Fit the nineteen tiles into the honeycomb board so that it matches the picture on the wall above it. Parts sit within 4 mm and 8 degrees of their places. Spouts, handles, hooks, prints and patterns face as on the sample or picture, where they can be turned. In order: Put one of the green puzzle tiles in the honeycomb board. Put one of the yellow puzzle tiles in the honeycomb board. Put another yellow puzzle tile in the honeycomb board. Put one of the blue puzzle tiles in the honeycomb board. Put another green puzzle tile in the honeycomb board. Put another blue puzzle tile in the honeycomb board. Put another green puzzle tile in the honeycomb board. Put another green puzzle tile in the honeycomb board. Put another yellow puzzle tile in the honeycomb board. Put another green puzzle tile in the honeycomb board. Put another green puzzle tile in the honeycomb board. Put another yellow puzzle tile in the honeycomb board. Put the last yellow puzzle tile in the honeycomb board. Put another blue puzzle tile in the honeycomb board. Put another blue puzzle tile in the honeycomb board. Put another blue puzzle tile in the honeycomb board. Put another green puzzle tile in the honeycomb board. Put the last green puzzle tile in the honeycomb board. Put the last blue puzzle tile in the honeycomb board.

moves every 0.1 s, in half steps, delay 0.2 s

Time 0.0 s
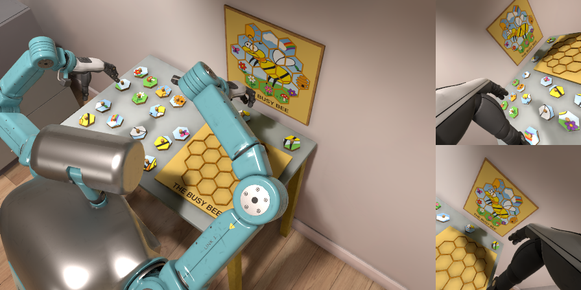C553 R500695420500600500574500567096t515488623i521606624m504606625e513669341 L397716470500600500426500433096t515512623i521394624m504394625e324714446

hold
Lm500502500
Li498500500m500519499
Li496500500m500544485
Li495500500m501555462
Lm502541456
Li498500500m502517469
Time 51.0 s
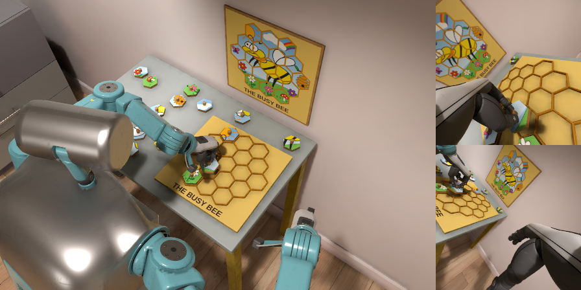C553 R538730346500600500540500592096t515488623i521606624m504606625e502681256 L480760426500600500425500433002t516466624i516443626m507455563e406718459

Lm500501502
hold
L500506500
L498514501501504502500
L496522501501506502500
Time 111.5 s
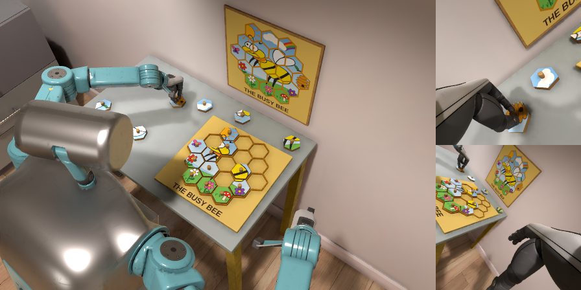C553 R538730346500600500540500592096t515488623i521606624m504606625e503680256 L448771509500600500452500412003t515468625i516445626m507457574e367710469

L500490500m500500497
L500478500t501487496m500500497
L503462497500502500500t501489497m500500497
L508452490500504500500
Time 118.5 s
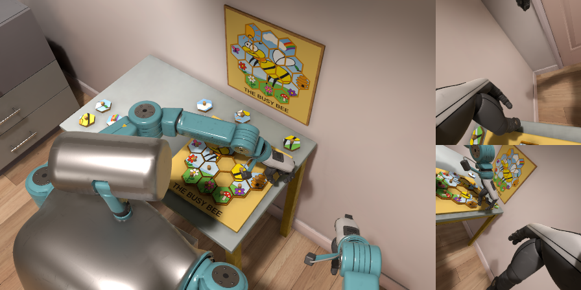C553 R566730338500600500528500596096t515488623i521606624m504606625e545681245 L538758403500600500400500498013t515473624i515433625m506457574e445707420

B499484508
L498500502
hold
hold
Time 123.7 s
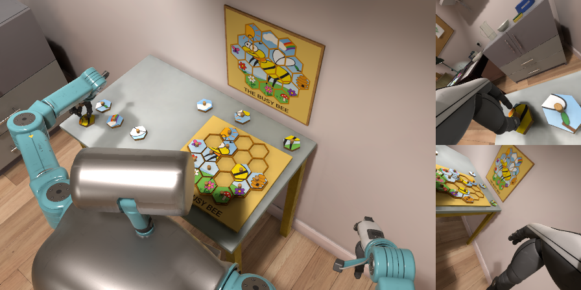C553 R574730337500600500524500597096t515488623i521606624m504606625e553680243 L362769489500600500599500485008t515470624i516436625m506457574e359706420

Lt500500501i500500501m500500501
Lt500497500i500503500
Lt500497500
L500500500t500495500i501505500
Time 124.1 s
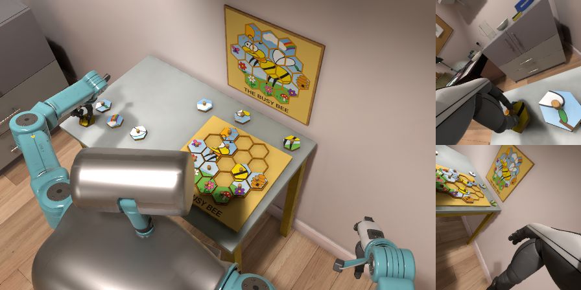C553 R574730337500600500524500597096t515488623i521606624m504606625e553680243 L362771489500600500599500485005t515467624i515437625m506457574e359707420

hold
Lt499500500i500500501
Lt500497499i500503499
Lt501493497i501507497m500500497
Lt501490496i501510496
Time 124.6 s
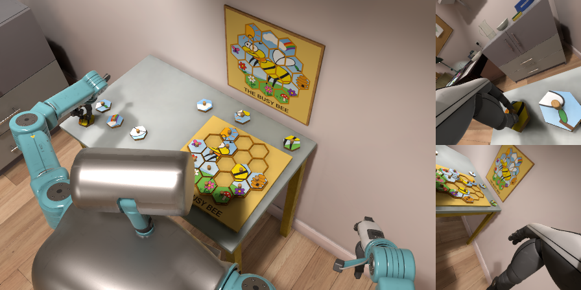C553 R574730337500600500524500597096t515488623i521606624m504606625e553680243 L362771489500600500599500485002t515465625i516440626m506457574e359707420

L500498500i501508497m500500497
L500490500t501490497i502509497m500500497
L500478500m500500497
L504462498m500500497
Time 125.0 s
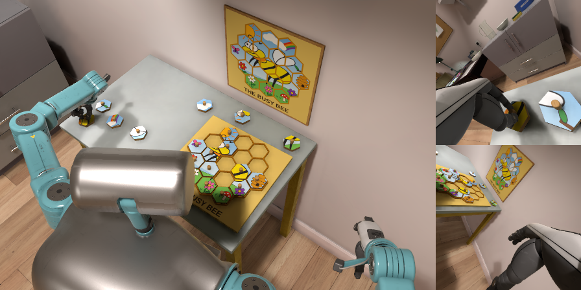C553 R574730337500600500524500597096t515488623i521606624m504606625e553680243 L362771489500600500599500485000t516463624i516441625m507456570e359707420

L512452495500504500500i501509497m500500497
L533450487500512500500
L560456474500522500500m500500497
L589470463500534500500
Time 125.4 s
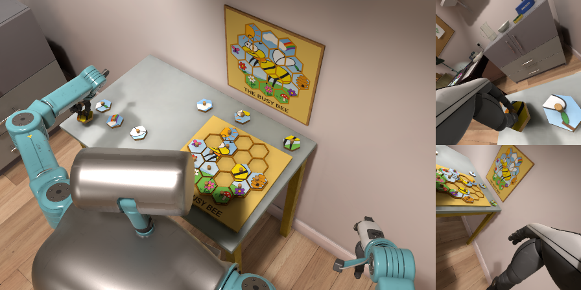C553 R574730337500600500524500597096t515488623i521606624m504606625e553680243 L364763488500600500599500483000t516463624i516441625m507456567e357704419

L608486454498542500500e496490498
L618496449498546500500m500499498
L620500448498546498500
L622500448498546498500
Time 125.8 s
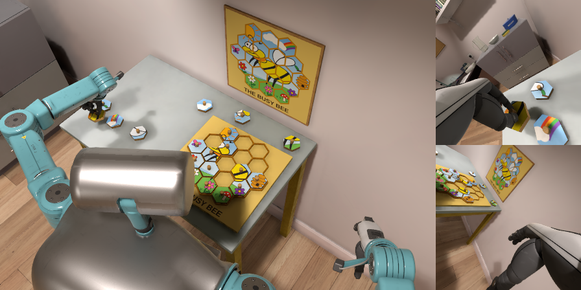C553 R574730337500600500524500597096t515488623i521606624m504606625e553681243 L386757479499600500589501455000t516463624i516441625m507456564e356702418

L622502448498548498500
L622502448500548500500e540502524
L620500448500546500500e549498528
L622500448500546498500e555498529
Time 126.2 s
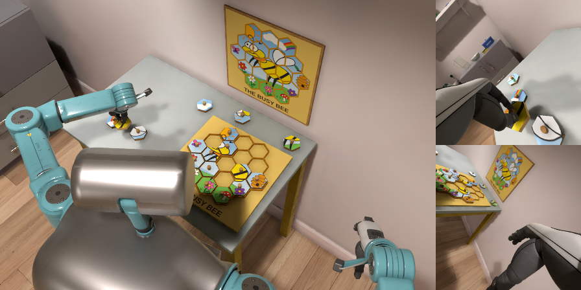C553 R574730337500600500524500597096t515488623i521606624m504606625e553681243 L409757469500600500571500430000t516463624i516441625m507455563e362703422

L622502448498546498500e559504529
L620500448498548500500e569504528
L620500448498548500500e575502525
L620500448500546498500e578502523
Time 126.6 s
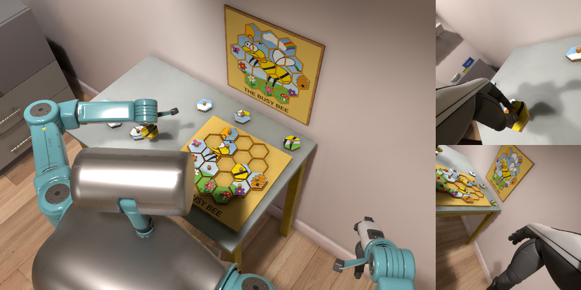C553 R574730337500600500524500597096t515488623i521606624m504606625e553680243 L438758457499600500540500408000t516463624i516441625m507455563e375704428

L620500448500546498500e582502518
L620500448500546500500e586502514
L622498448500546498500e587500508
L620502448500546498500e587502502
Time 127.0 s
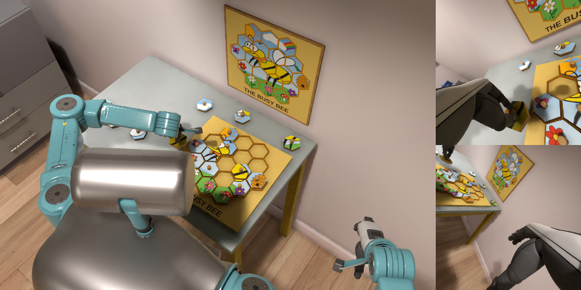C553 R574730337500600500524500597096t515488623i521606624m504606625e553681243 L460758447499600500511500401000t516463624i516441625m507455563e393704432

L616506451500546500500e580504498
L600510456500540500500e572506493
L581510464500532498500e558506493
L550510479500520498500
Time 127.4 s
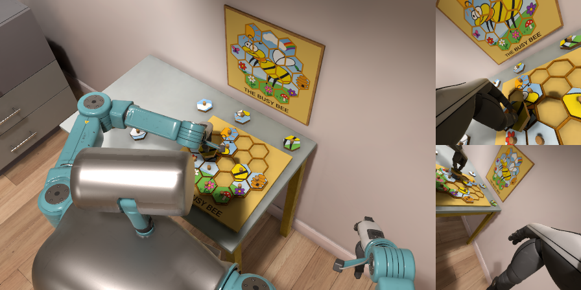C553 R574730337500600500524500597096t515488623i521606624m504606625e553680243 L485758437499600500477500403000t516463624i516441625m507455563e411704432

L523508492500510498500
L508504497
hold
hold
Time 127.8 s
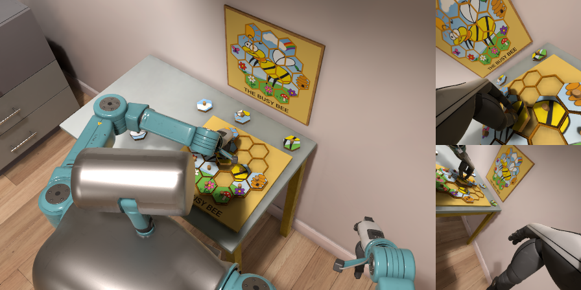C553 R574730337500600500524500597096t515488623i521606624m504606625e553681243 L494760433500600500465500406000t516463624i516441625m507455563e416705431

hold
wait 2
L498500500
Lt502491497
hold
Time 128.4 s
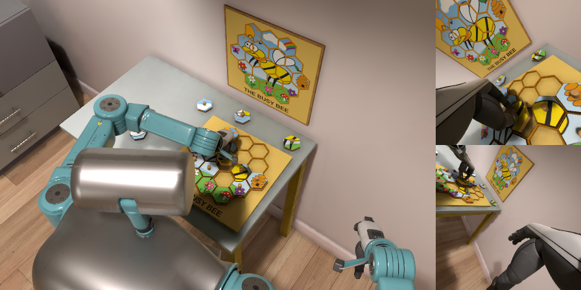C553 R574730337500600500524500597096t515488623i521606624m504606625e553681243 L494760433500600500465500406000t516463624i516441625m507455563e415706431

hold
L498510498500504500500
L496520496498506502500
L496524496
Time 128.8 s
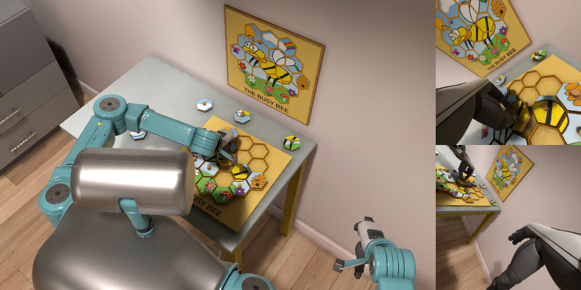C553 R574730337500600500524500597096t515488623i521606624m504606625e553681243 L494761432500600500464500407000t517463624i516441625m507455563e415706431

L500524498500502500500
L500522500
L500518500
L500510500
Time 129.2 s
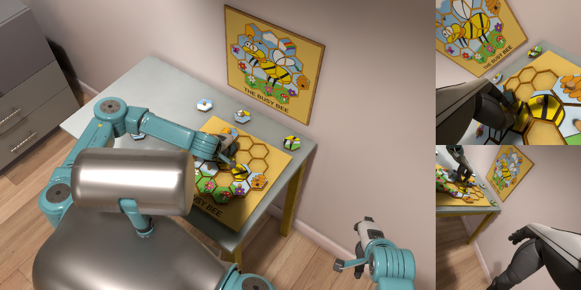C553 R574730337500600500524500597096t515488623i521606624m504606625e553681243 L493767432500600500462500407000t517463624i516441625m507455563e414709431

L500506500t501493498i501507498
Lt500498499i500502499
Lt500501500i500499500
Lt500501500i500498500
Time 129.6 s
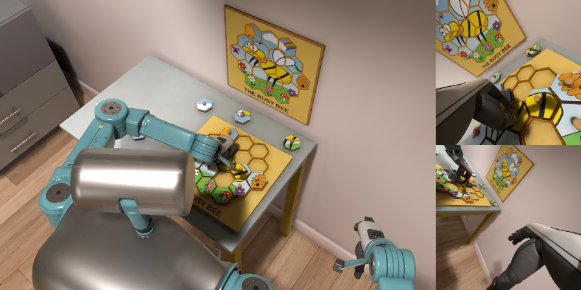C553 R574730337500600500524500597096t515488623i521606624m504606625e553681243 L494767432500600500462500407001t517464624i516441625m507455563e414710431

Lt500501500i500498500
Lt500502500i500497500
hold
Lt500502500i500497501
Lt500504500i499495501
L500496500t499506500i499492501m500501505
L500488502i498491501m500500506
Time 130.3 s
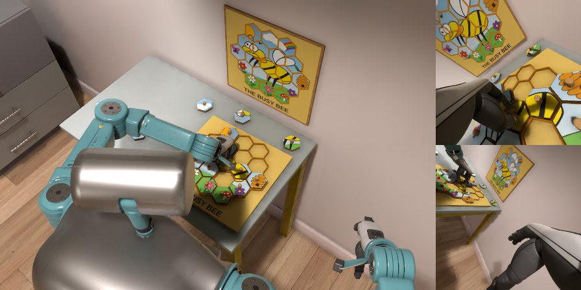C553 R574730337500600500524500597096t515488623i521606624m504606625e553681243 L493767432500600500462500407006t517468624i516439625m507455563e414710431

L500476502m500500506
L494466503i499501500m500500503
L477466510500494500500i500503500m500500502e480476504
L454470522500484500500m500500502e466478505
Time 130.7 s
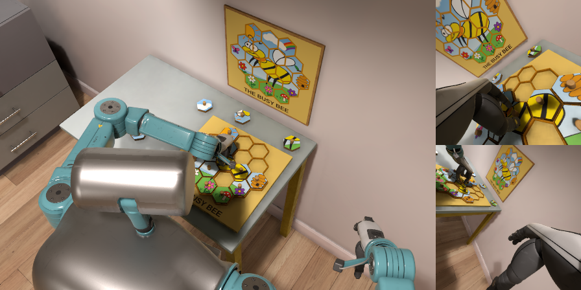C553 R574730337500600500524500597096t515488623i521606624m504606625e553681243 L493763432500600500462500407014t516472624i515430626m507456570e414708431

L423480537500474500500e440486508
L398492552500466500500i500501500m499500502e418494506
L383498559500460500500m499500502e408496501
L379498560500458500500m500500502e405496493
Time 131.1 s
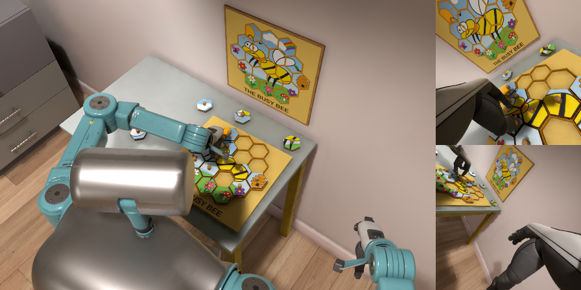C553 R574730337500600500524500597096t515488623i521606624m504606625e553681243 L481759438500600500475500403013t516472624i515433626m507456571e401704433

L377500560500458502500m500500502e406496487
L377500560500458502500e412496482
L377502560500458502500e416496478
L377502560500458500500e417498472
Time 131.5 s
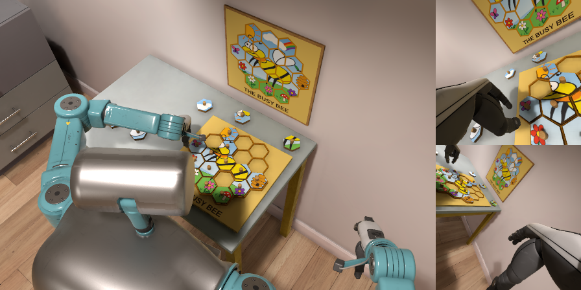C553 R574730337500600500524500597096t515488623i521606624m504606625e553681243 L456758451500600500505500400013t516473624i515433626m506456574e381703430

L377504560500460500500e425498469
L381512558500460502500e437500470
L396520552500464502500e453502474
L418522542500472502500
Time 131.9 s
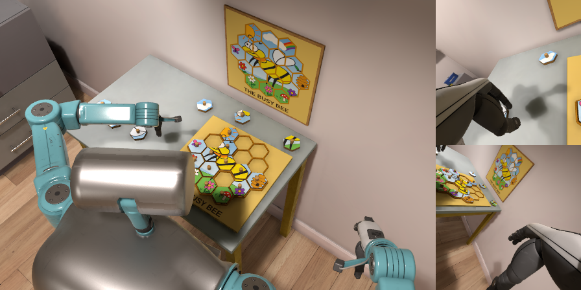C553 R574730337500600500524500597096t515488623i521606624m504606625e553681243 L429759463500600500535499406013t516473624i515433626m506456574e365703424

L448520525500482500500
L475516512
L492510505
hold
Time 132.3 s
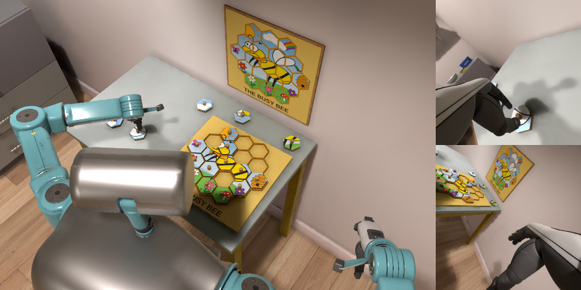C553 R574730337500600500524500597096t515488623i521606624m504606625e553680243 L414764471500600499551499414013t516473624i515433626m506456574e360704421

L502502500
hold
hold
hold
